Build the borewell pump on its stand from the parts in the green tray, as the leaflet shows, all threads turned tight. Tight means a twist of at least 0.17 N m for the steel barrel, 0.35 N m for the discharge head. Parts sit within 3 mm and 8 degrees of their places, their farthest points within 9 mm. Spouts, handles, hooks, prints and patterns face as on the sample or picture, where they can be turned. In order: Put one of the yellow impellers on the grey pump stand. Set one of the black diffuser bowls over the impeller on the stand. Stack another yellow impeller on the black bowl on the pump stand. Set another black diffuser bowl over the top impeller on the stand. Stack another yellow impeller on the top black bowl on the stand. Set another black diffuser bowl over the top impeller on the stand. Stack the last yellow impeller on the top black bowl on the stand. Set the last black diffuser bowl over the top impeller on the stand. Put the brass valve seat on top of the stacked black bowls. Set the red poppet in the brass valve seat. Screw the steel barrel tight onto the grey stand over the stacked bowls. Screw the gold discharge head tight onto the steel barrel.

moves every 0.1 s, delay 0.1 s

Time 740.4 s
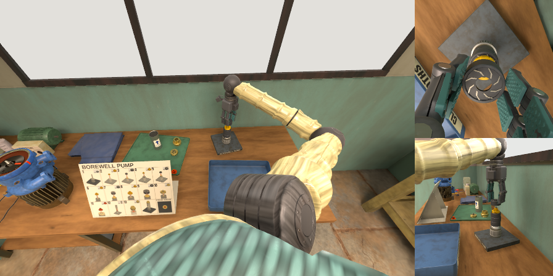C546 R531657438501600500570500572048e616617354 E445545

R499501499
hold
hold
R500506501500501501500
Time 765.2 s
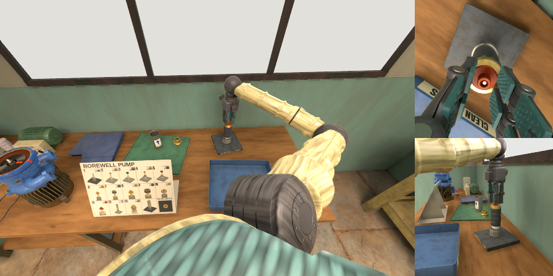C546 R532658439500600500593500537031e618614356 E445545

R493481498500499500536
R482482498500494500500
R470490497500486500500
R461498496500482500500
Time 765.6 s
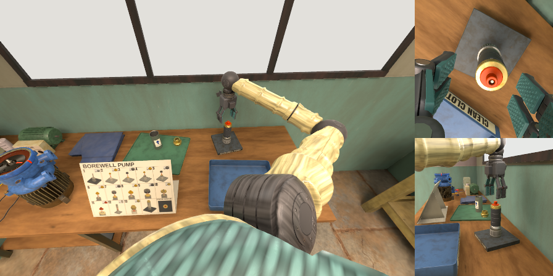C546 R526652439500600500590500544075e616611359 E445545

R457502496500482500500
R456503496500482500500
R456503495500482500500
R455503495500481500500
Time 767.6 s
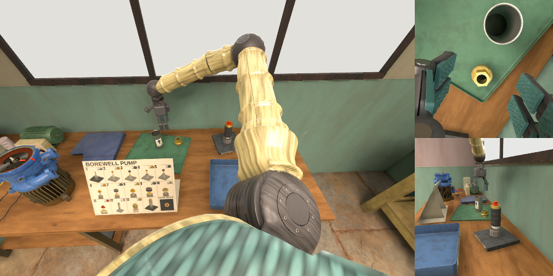C546 R431660436500600499481501598075e537549402 E445545

R461515495501493500500
R475519497501496500500
R489521499
R499515500
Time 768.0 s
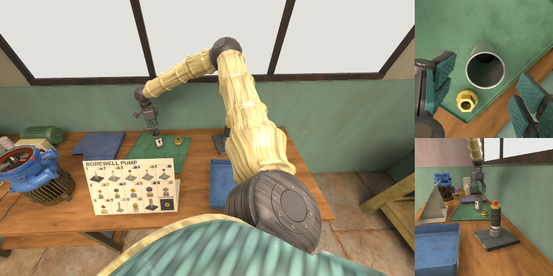C545 R417668435501600500472501596075e518552404 E445545

R501505500
hold
hold
hold
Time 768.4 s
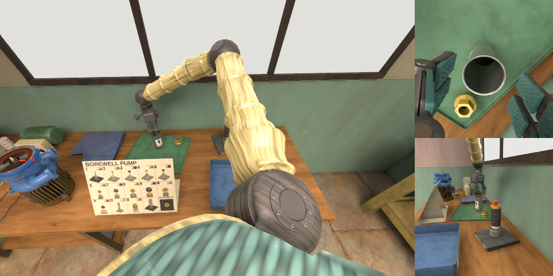C546 R417671435500600500473500596075e516554403 E445545

hold
R502500501
R502500502
hold
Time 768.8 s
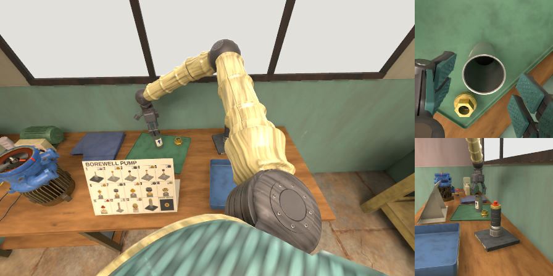C546 R417671435500600500473500596075e516554403 E445545

hold
R499511498500500501497
R499522498
R499527499
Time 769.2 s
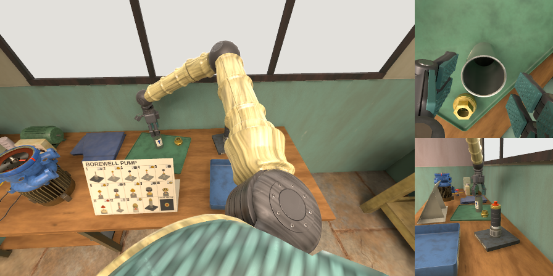C546 R417674436500600500473500596072e516555404 E445545

R499524499
R500518499
R501511499
R500505499
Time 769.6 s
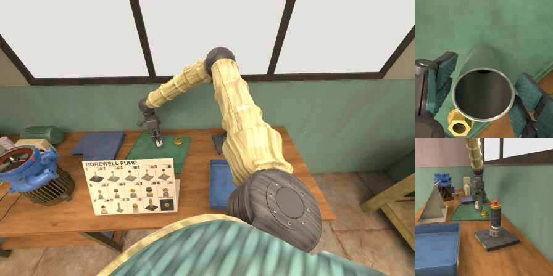C546 R417684435500600500473500596072e513560404 E445545

hold
hold
R500499499500500500478
hold
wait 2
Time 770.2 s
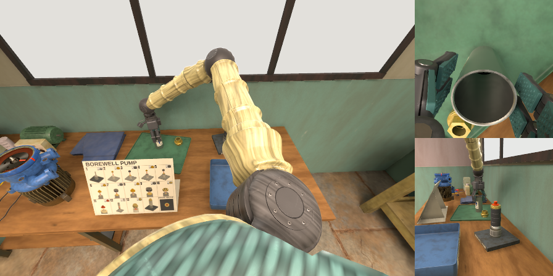C546 R417685435500600500473500596072e512560404 E445545

hold
hold
hold
R500499500500500500492
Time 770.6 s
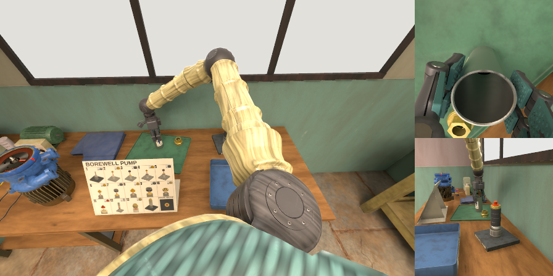C546 R417685435499600500473500596057e512560404 E445545

hold
hold
R500488499
R500474499
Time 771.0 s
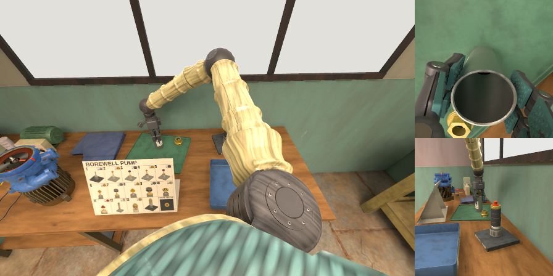C546 R417685435499600499473500596057e512561404 E445545

R504459499
R511452500500499500500
R526458501500495500500
R540468502500492500500
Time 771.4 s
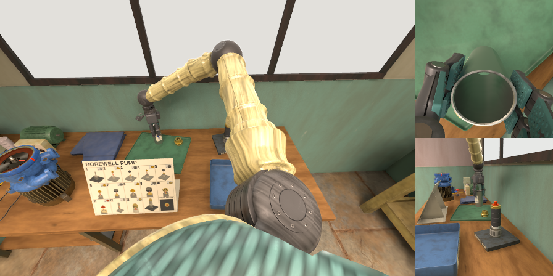C546 R419670435499600500472500596057e520553404 E445545

R548476502500492500500
R549478502500492499500
R548479501499491499500
R545480501499490500500
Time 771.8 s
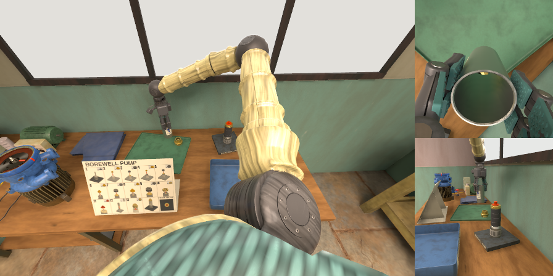C546 R439659437499600501461499592057e543550402 E445545

R542482501500487500500
R539483501500483499500
R539484502500482499500
R541484502500482500500
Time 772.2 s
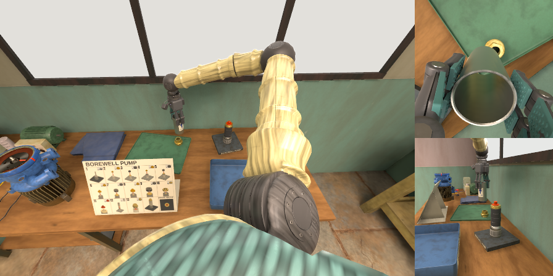C546 R458651438499600500443499582057e565555399 E445545

R542483501500482500500
R542483501500481499500
R542483502500481499500
R542483502500482500500
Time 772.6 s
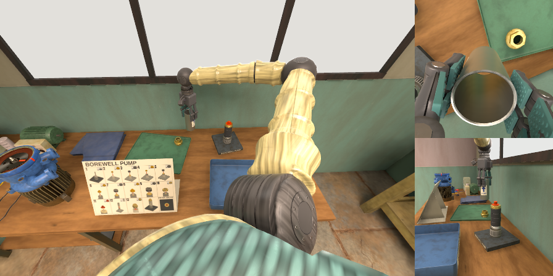C546 R476644439499600500422499563057e585567392 E445545

R542483500499482500500
R542482500500481499500
R541482500500481499500
R540481499500482499500e523533479
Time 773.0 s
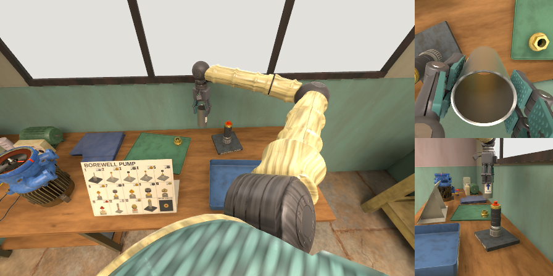C546 R494638439499600500408499539057e600586381 E445545

R540481498500482499500
R540481497501481499500
R539480497501481499500
R539481497500482499500
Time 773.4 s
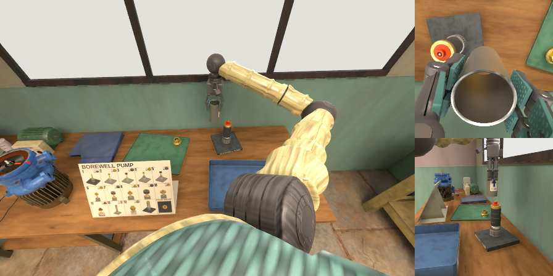C546 R511632437499600500401499512057e606600368 E445545

R535485497500482499500e517508482
R529491497500484499500e519497483
R519501496500490499500e515494487
R509510496e511498490
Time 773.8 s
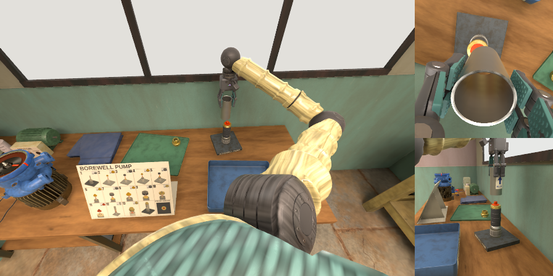C547 R526627435499600499401499486057e611604358 E445545

R501510497
R498506497
R497503498
R498501498500499500500
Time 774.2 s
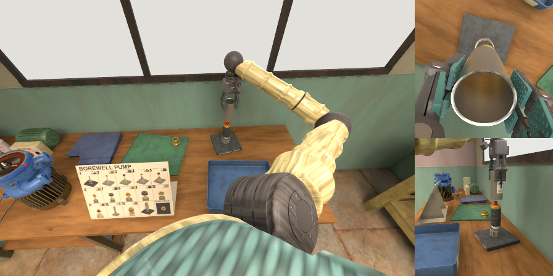C547 R529632434500600499401500483057e614603355 E445545

hold
hold
hold
R498499499
hold
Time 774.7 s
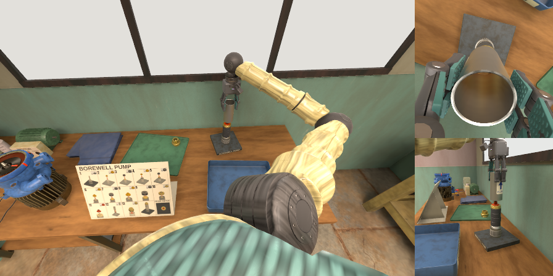C547 R529632434500600500402500482057e614603355 E445545

R496499498
hold
R497499498
hold
R498499499
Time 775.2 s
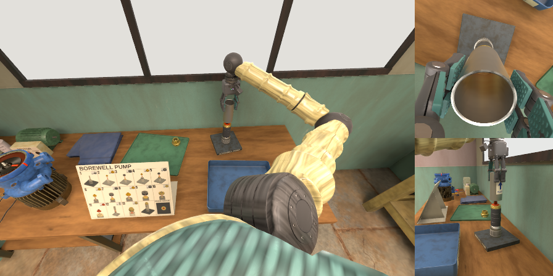C547 R529633434500600500402500482057e614603355 E445545

hold
R498501499
R499507500
R500512500
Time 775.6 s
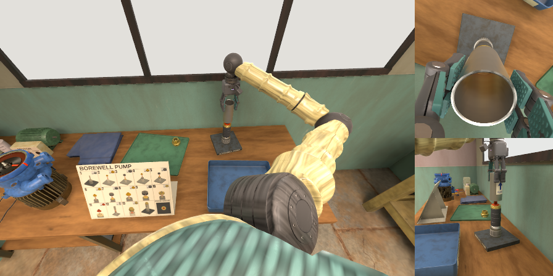C547 R529633434500600500402500482057e614603355 E445545

R499513499
R498512498
R498510498
R499512498
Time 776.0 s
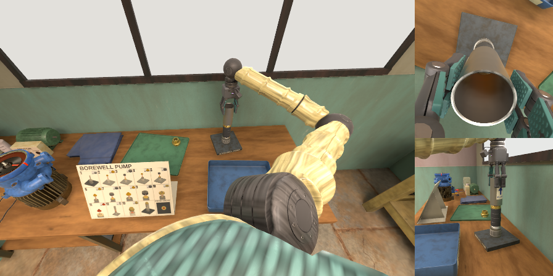C547 R529639435500600500402500482057e615604355 E445545

R499517499
R499524499
R498529498
R499532498
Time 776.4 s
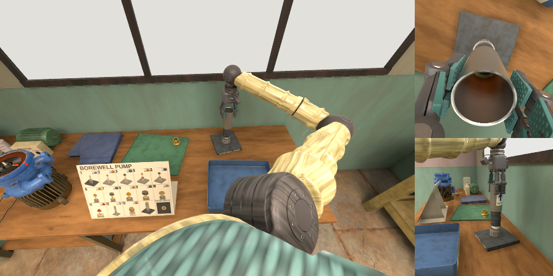C547 R529647435500600499402500482057e616605354 E445545

R499531499
R499527499
R499520498
R499513498
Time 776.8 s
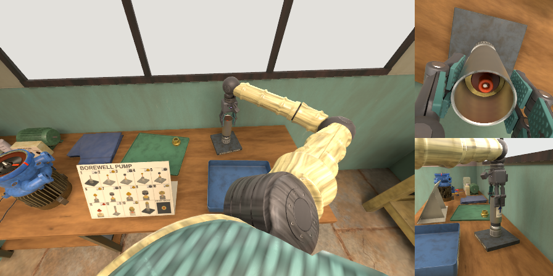C547 R529662436500600499402500482057e617606353 E445545

R499509498
R498505498
hold
hold
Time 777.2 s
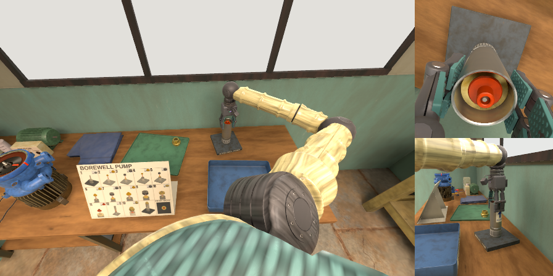C547 R529666435500600500402500482057e617606353 E445545

R499500499501521500500e497506501
R499500499501543500500
R499501499500550500500
R499501499500550500500e495508502
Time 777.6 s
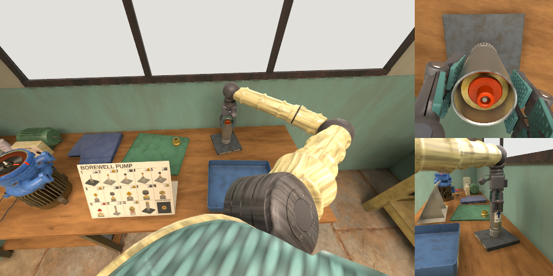C547 R530666436500600500401500515057e618608353 E445545

R498501500500551500500
R498500500500552500500
R498500500500551500500e495511501
R498500500500551500500
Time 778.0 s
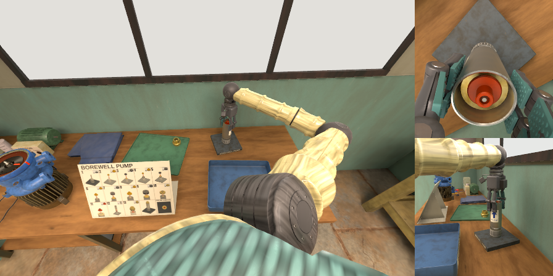C546 R530667437500600501441500581057e617611353 E445545

R498500500500552500500
R498500500500551500500e494512501
R498500500500551500500
R498500500500551501500
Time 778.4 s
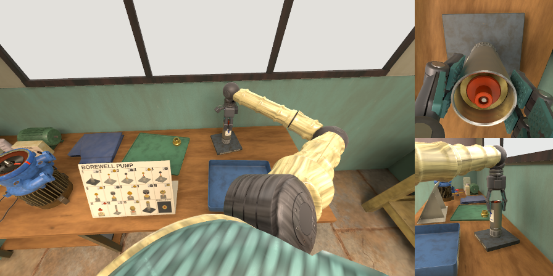C546 R531667437501600500516500599057e616617353 E445545

R498500501500551501500e493515499
R498500501500551500500
R498500501500552500500
R498500501501552500500e492519498
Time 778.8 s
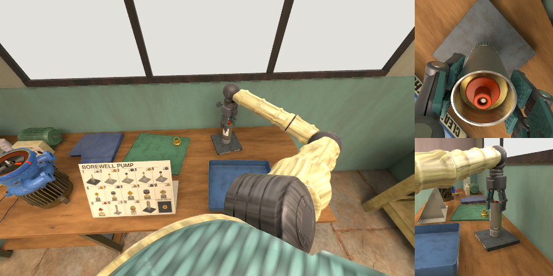C546 R531667438501600499581500559057e615622352 E445545

R498500501501552500500
R498500501501552500500
R498500501501551500500e489521497
R498500501501551500500
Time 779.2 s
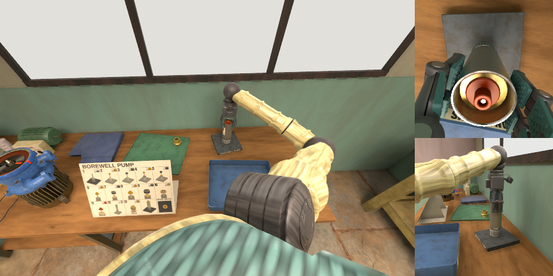C546 R532667438500600499598500483057e612630352 E445545

R498500501501551500500e486523497
R498500501501552500500
R498500501500551500500e483525497
R498501501500547500511
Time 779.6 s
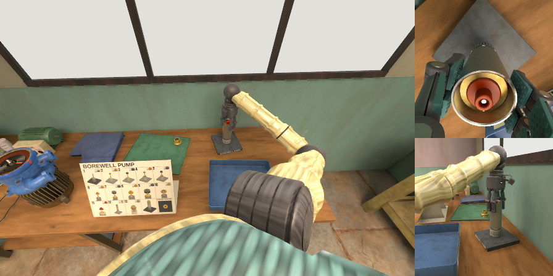C546 R532667439500600500557500418057e607640350 E445545

R498501501500521500500e500499502
R499501501500490500500e519469507
R501500500500474500500e524460507
R501501499500469501500
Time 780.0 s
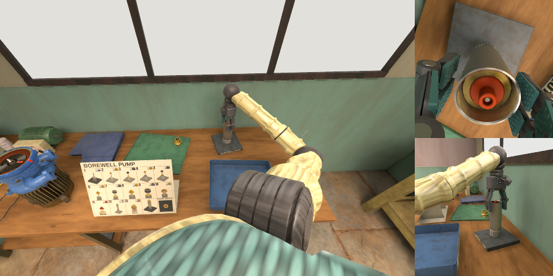C546 R532667440501600500528500404068e609639352 E445545

R501502500500467501500
R500501501500463500500
R501500501500456500500
R501501500500451501500e506485503
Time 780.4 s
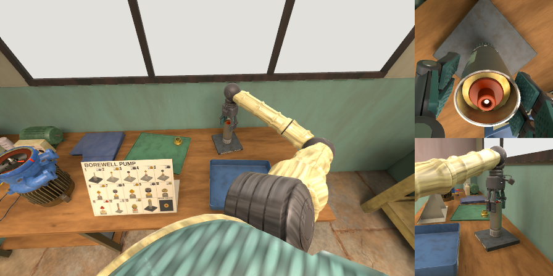C546 R533667442500600500572500431068e615628355 E445545

R500501499500450500500
R500500499500449500500
R500499499500449500500e504486503
R500499499500450500500
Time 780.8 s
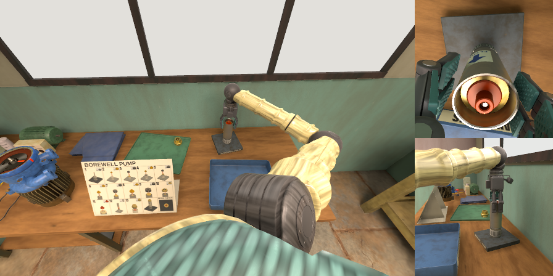C546 R533667442500600500600500501068e618620357 E445545

R499500498500450500500
R499499498500450500500e502489503
R499498498500449500500
R499499498500449500500
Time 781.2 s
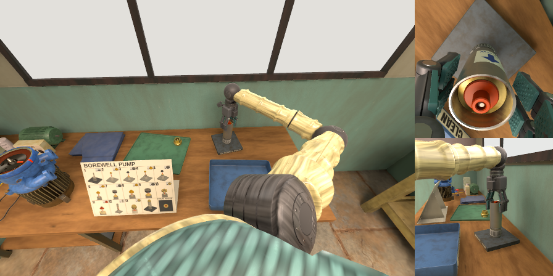C546 R533668441500600500571500570068e619615356 E445545

R499499498500450500500e501493502
R498499498500450500500
R498499497500450500500
R498499497500449500500
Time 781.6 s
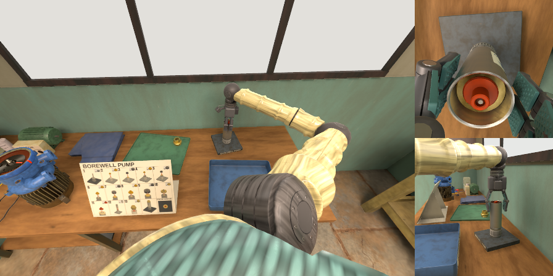C546 R532668440500600500501500600068e619611356 E445545

R499499498500449500500
R499499498500450500500e499495503
R499499498500449500500
R499499498500450500500
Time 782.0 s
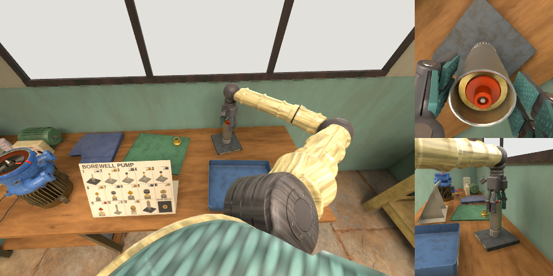C546 R531667439500600500430500572068e619607355 E445545

R499500498500450500500
R499500498500450500500
R499500499500462500500
R499500499500484500500
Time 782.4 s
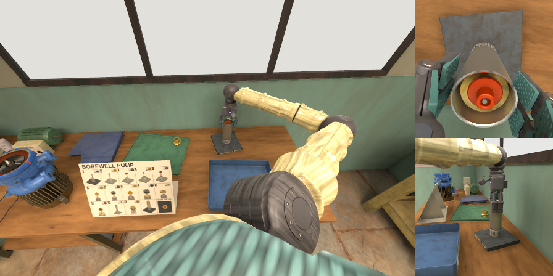C546 R531667438500600500400500502068e620604356 E445545

hold
hold
hold
hold
hold
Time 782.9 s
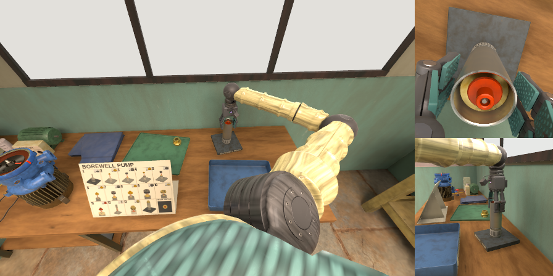C546 R531667439500600500401500488068e620603356 E445545

R500501499
hold
R500500499
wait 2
R500501499500504500487
R499500498500510500500
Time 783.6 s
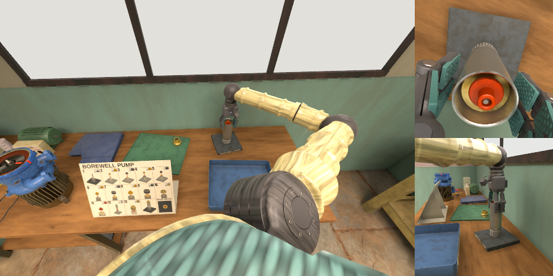C546 R532667439500600500401500489068e620603356 E445545

R499500498500526500500e497506501
R500500499500542499500
R500500499500549500500
R500500499500550500500
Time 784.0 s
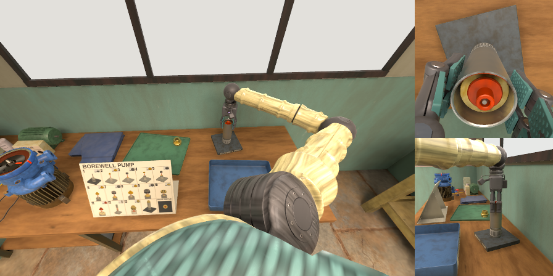C546 R532668439500600500407500536057e620606356 E445545

R500500499499550500500
R500500499500550500500e497509500
R500500499500550499500
R500500499500550499500
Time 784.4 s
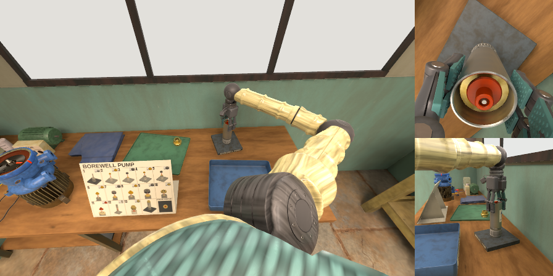C546 R532667439500600500459500591057e620609355 E445545

R499500499500550500500e497511499
R499500499500550500500
R500500499500550500500
R500500499500550500500
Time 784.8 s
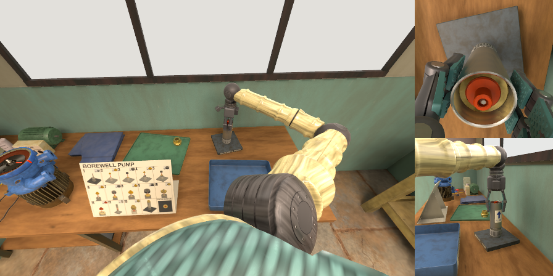C546 R532667439500600500534500594057e619613355 E445545

R500500499500550500500e495513499
R499500499500550500500
R499500499500550500500
R499500499500550500500e495513499
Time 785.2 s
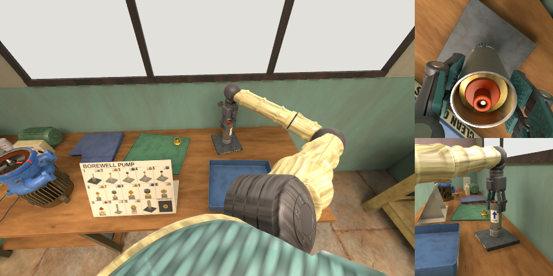C546 R532668439500600500590500544057e618618354 E445545

R499500499500551500500
R499500500500550500500e493517498
R499500500500549499500
R499500500500550499500
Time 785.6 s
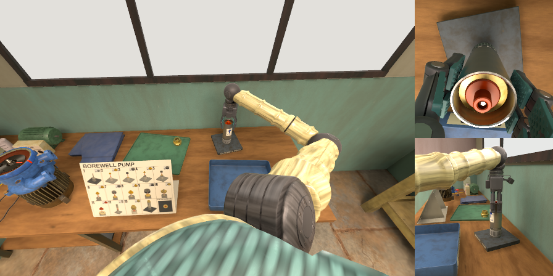C546 R532668439500600500595500468057e616624353 E445545

R499500499500550500500e492519497
R499500499501547500500
R499500499501529500500
hold
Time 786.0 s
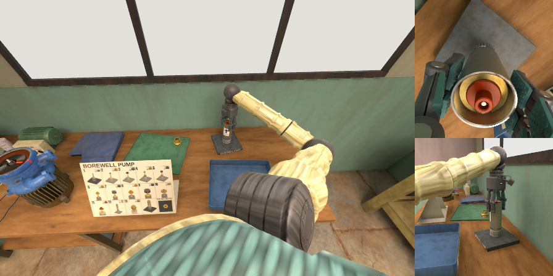C546 R532668439500600500551500414057e613631352 E445545

hold
hold
R499500500500521500500e494512498
R499500500500538500511
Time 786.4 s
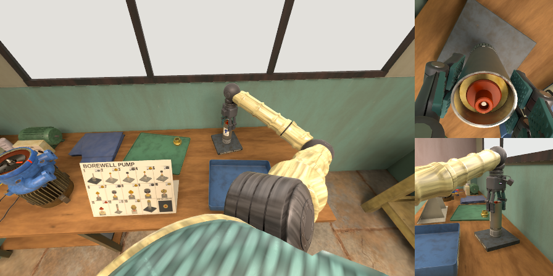C546 R532668440501600500545500411057e613631352 E445545

R499500500500517500500e503494501
R500500499500486500500e515468506
R501500498500465501500
R500501499500454501500
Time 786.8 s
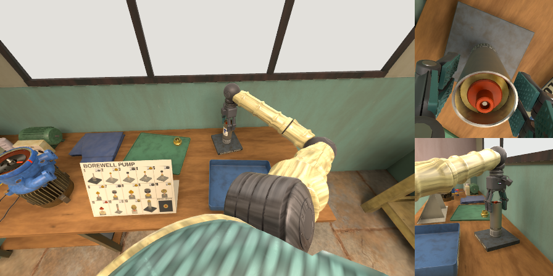C546 R533668440501600500537500407068e614628353 E445545

R499501500500450500500
R500500500500449500500
R500500499500449500500
R500500498500450500500e503489502
